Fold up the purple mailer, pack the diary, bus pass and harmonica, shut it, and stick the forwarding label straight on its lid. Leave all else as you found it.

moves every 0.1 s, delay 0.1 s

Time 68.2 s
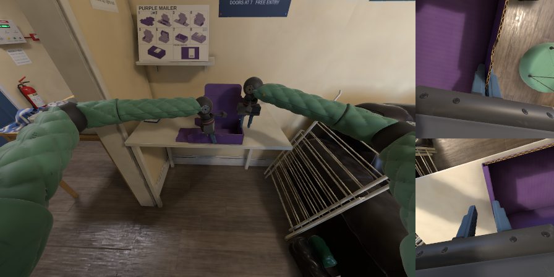C538 R551608414499600501400499506030e648567332 L509623398527596499495501400003e377560354

hold
R500516499
R500514499
R500501499
R500488499
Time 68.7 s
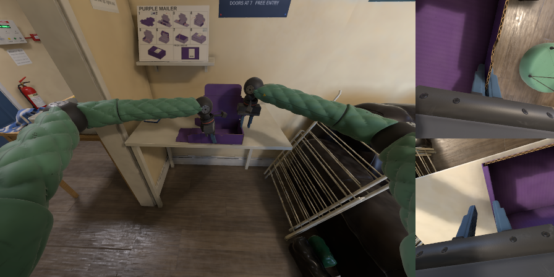C538 R551608414498600501400498506031e648567332 L510623399527596499495501400003e377560355

R500485499
R499489498
hold
hold
R499498499500500500510 L499507498500500500511
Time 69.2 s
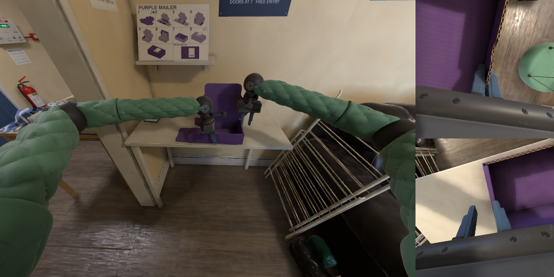C538 R551604413500600500400500506031e647565332 L509623398527596499495500400003e377560354

hold
L500506498
hold
L500496498
R500499499e496504503 L500478499e503492502
